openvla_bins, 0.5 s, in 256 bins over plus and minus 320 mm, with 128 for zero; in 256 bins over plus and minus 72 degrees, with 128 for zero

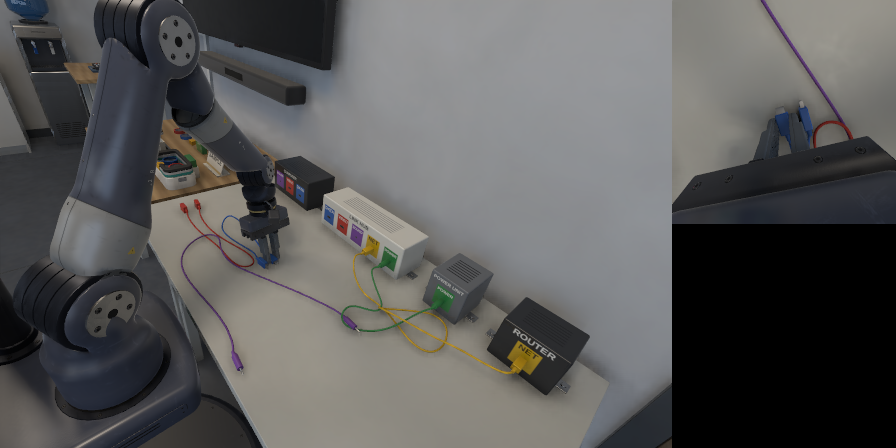R -165 82 822, 8 91 41, -69 35 -64, 17. Base. Camera 550, 10 -83 -55

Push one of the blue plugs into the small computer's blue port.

128 103 131 129 116 119 0 128 128 128
